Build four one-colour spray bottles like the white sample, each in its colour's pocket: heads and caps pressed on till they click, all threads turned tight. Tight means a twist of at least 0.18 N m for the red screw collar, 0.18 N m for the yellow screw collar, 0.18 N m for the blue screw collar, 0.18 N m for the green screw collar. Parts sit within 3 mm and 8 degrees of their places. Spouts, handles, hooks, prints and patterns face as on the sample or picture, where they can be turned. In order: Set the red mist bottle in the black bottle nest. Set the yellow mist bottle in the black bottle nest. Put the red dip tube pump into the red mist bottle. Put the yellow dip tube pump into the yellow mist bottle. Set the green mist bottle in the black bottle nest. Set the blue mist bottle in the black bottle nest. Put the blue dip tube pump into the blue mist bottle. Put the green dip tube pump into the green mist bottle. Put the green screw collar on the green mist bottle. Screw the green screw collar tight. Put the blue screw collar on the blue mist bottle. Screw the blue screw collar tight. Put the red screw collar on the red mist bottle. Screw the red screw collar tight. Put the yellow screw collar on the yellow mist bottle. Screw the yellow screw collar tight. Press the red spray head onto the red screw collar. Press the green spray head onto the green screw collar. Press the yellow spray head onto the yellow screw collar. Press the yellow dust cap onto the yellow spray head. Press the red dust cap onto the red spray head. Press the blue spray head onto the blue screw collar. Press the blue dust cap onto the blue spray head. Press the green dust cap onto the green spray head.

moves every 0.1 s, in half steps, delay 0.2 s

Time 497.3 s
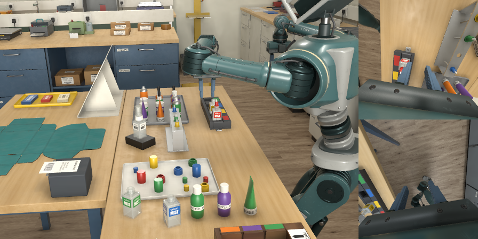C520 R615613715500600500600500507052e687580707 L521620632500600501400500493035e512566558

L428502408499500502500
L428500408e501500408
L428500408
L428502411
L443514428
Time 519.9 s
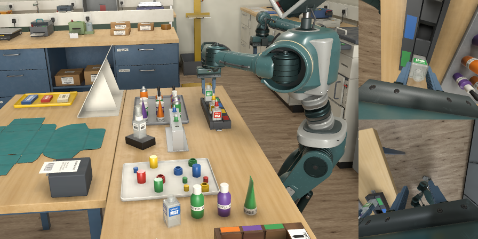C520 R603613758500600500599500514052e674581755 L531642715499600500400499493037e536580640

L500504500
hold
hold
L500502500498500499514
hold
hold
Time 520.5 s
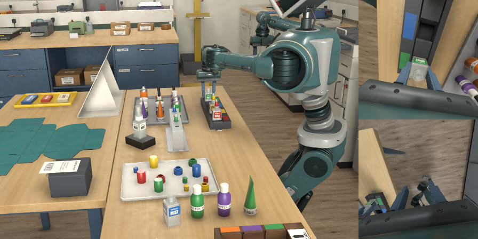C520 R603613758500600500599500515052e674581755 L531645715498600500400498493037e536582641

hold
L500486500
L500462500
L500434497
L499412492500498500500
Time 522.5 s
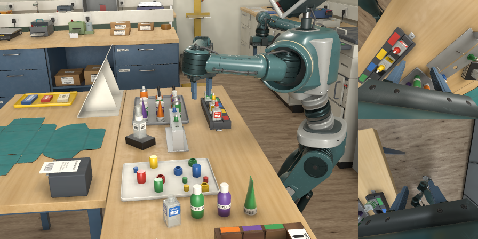C520 R603613758500600500599500514052e675581755 L519623638499600500423499437064e515568559

L479500370498472499500
L479502370500472500500
L476500371500470500500
L478500372498470499500
L478500372498470499500
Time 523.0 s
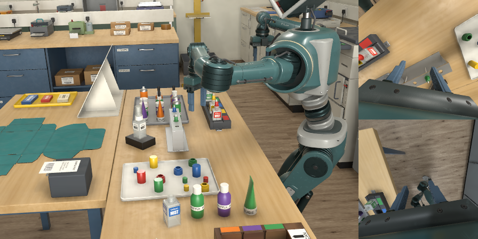C520 R603613758500600500599500515052e674581755 L514623607499600501440500420064e530572533

L476500371497470500500
L476498371497472500500
L478498372498472499500
L478498372500470500500e574522471
L478498372499470502500e565522477
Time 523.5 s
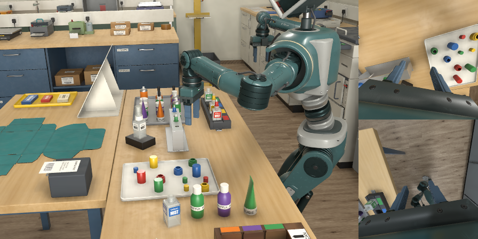C520 R603613758500600500599500514052e674581755 L509623573500600500463500407064e554579514

L478498372499470502500e552520485
L478500372498472499500
L477500373498472499500
L478498372497470500500
L476498371499470502500
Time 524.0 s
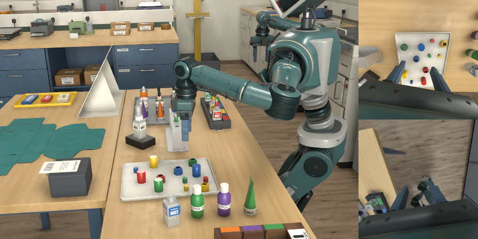C520 R603613758500600500599500514052e675581755 L504622539500600501489501401064e570583508

L475498372499472502500e494500501
L475498372499472502500e483498503
L475498375498470499500e471492506
L475498372498470499500e460488511
L476510385497474500500e452488513
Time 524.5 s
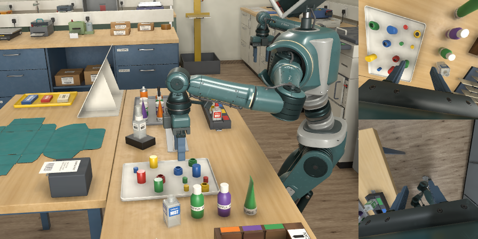C520 R603613758500600500599500515052e675581755 L498622502500600501518501402064e570583508

L479530402499478502500
L484548432497484500500
L490554466
L494542488
L497520498499500502500
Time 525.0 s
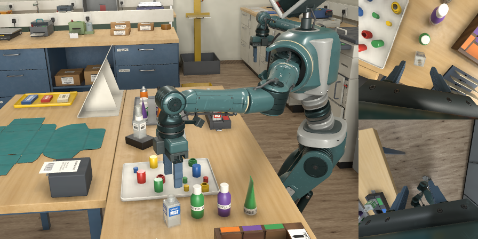C520 R603613757500600500599500515052e675581755 L495628478501600501537501407064e561580511

hold
L497500500
hold
hold
hold
hold
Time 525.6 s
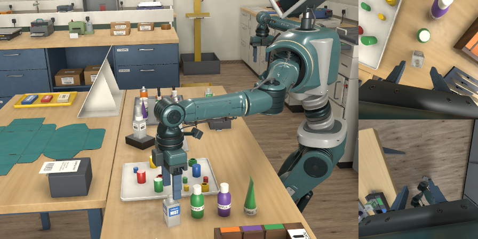C520 R603613758500600500599500515052e674581755 L494633477500600500538500407064e561580511

L499512502
L499528502
L499542502
L499546502
L500538500
L500526500
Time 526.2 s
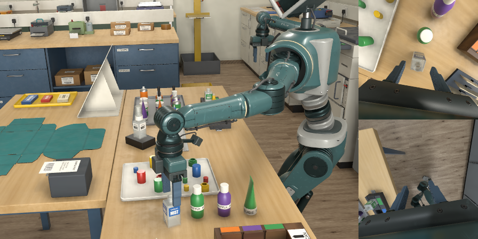C520 R603613758500600500599500515052e674581755 L494639477500600500538500407064e561580511

L500514500
hold
hold
hold
L500498500500500500460
L500498500500500500460
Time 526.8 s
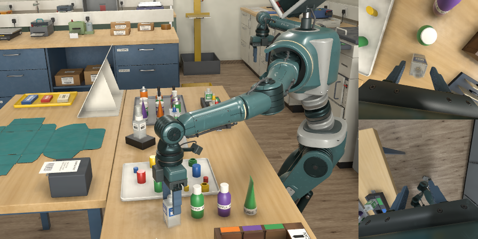C520 R603613758500600500599500515052e674581755 L494644477500600500538500407064e560581511

L500500500500500500460
L500500500500500500460
L500500500500500500460
L500500500500500500490
L500500500500500500490
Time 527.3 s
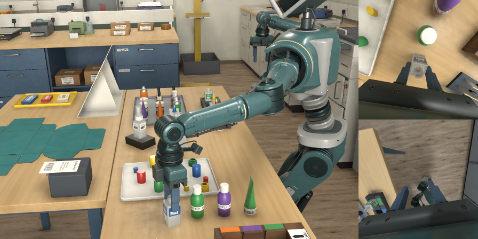C520 R603613758500600500599500514052e674581755 L494644477500600500538500407038e560581511

L500500500500500500490
L500488500
L500468500
L499442504
L500416514
L500408539500502500500e512504496
L500420573500504500500e519510494
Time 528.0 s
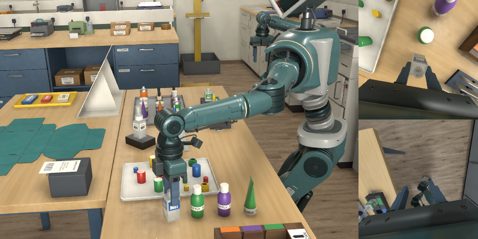C520 R603613758500600500599500514052e674581755 L494638477500600500538500407037e561580511

L500442605500506500500
L501460623501506498500
L507474629501506498500
L510480632501506498500
L517484632501506498500
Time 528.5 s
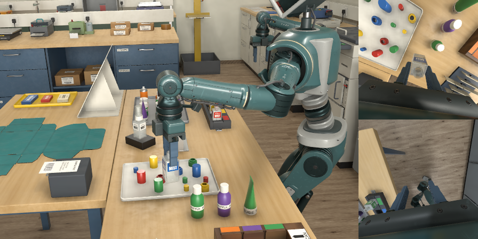C520 R603613758500600500599500514052e675581755 L493620497500600499534500406037e566581509

L523486634503506500500e496506502
L527488632503506500500e490506503
L533490631501506498500e481500506
L536492630501506498500
L536494630
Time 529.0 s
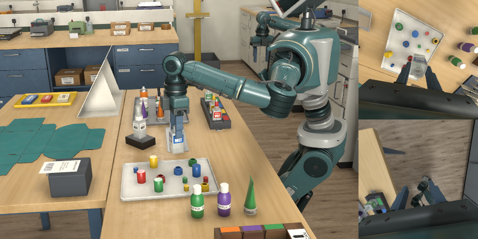C520 R603613758500600500599500515052e674581755 L498615531499600499529500404037e566582509

L536494630504506498500
L538494630502506497500
L537492631501506498500
L537492631501506498500
L538494630502506497500
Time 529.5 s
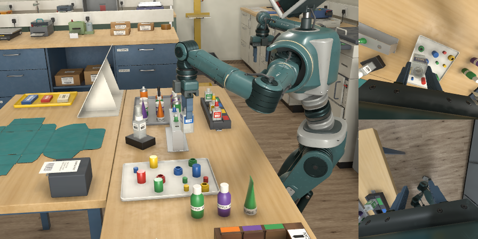C520 R603613758500600500599500514052e674581755 L506612565499600499525499403037e556579513

L538494630504506498500e418470564
L538494630503506500500e417464576
L538492630501506498500e417460591
L537492629501506498500e421462606
L534492629501506498500e428464616
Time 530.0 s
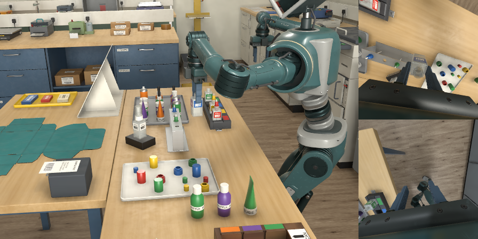C520 R603613757500600500599500515052e674581755 L516610601499600499519500402037e530569533

L533492631e438468623
L531494630501504498500e450472626
L530494631503506500500e463476633
L526494630503506500500e476478632
L524496632501506498500
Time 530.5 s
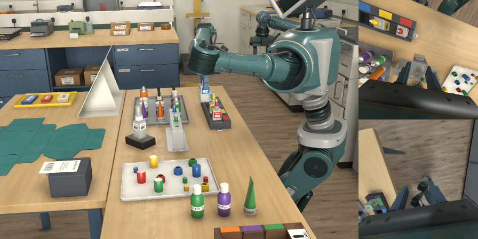C520 R603613758500600500599500514052e674581755 L524607635500600499515499401037e515561565

L522496633
L522498633502504501500
L520498631502506501500
L519508626
L515526614503504500500
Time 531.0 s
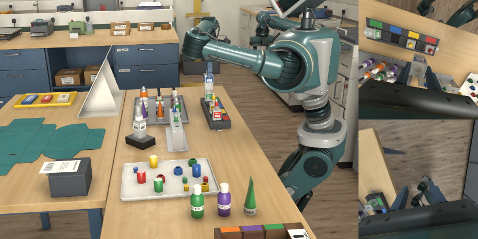C520 R603613758500600500599500514052e674581755 L529606666500600499511499401037e514558593

L511548589502504501500
L507566559
L503576534
L500582514
L499578504501500498500
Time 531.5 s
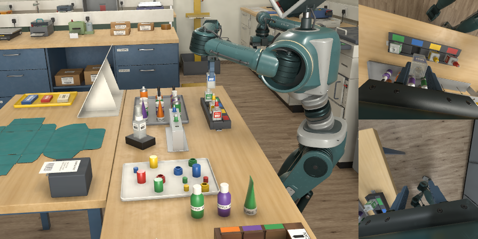C520 R603613758500600500599500515052e674581755 L533615692499600499507499400037e521562619

L500564500
L500542500
L500518500
L500504500
hold
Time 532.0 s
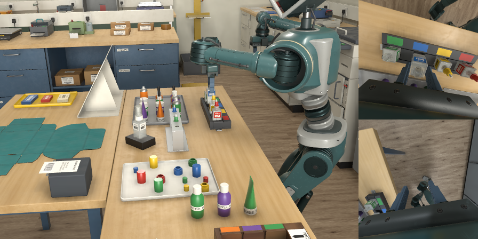C520 R603613758500600500599500515052e675581755 L533632694499600500507500400037e521571621

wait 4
L500512500
L500524500
L500534500
L500538500
L500534500
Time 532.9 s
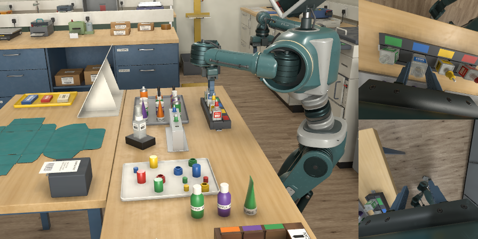C520 R603613758500600500599500514052e675581755 L533636694499600500507500400037e521573621

L500524500
hold
L500504500
hold
hold
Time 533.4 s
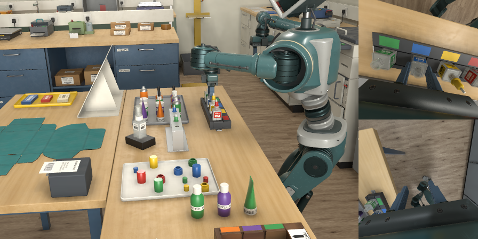C520 R603613758500600500599500515052e675581755 L533642694499600500507500400037e521576621

L500500500500500500515
hold
hold
hold
L500488500
L500466500
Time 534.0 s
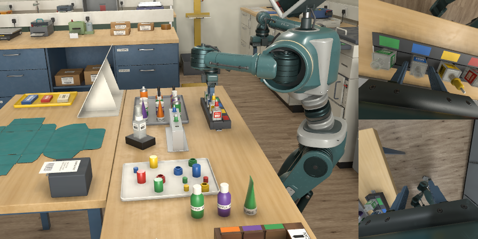C520 R603613758500600500599500514052e675581755 L533642694499600499507500400052e521576621

L498438496
L493414493
L476418471500500500482
L452446437
L431476410
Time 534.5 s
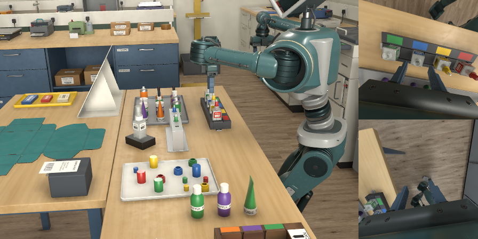C520 R603613758500600500599500515052e675581755 L532628693499600500507500400052e520570620

L424488400
L424492400
L425494401
L424494400
L424494400e499494401
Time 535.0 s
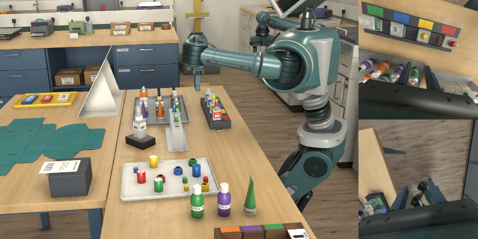C520 R603613758500600500599500515052e675581755 L515622669499600500507500400034e513567597

L425494401e503498412
L426494404e508502415
L439506420
L461524451
L483530478
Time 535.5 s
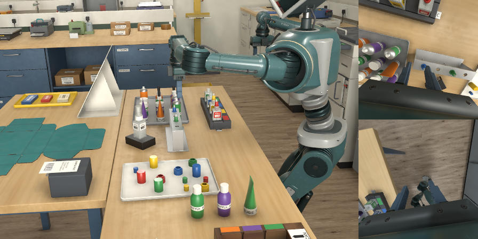C520 R603613757500600500599500515052e675581755 L495621643500600500508500400034e513567572

L495518494
hold
hold
hold
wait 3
L500518500
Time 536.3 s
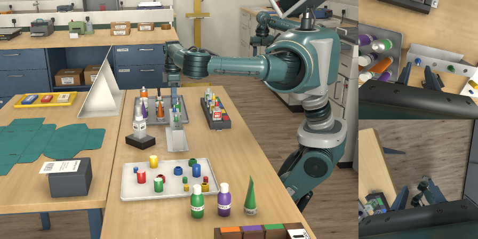C520 R603613758500600500599500515052e674581755 L492625638500600500507500400034e513569566

L499536502
L500544500
L499536502
L500520500
L500506500
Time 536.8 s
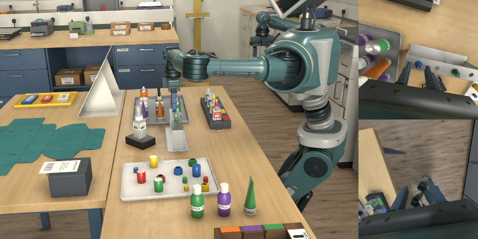C520 R603613758500600500599500515052e674581755 L492632638500600499507499400034e513572567

hold
hold
L500500500500500500466
hold
hold
hold
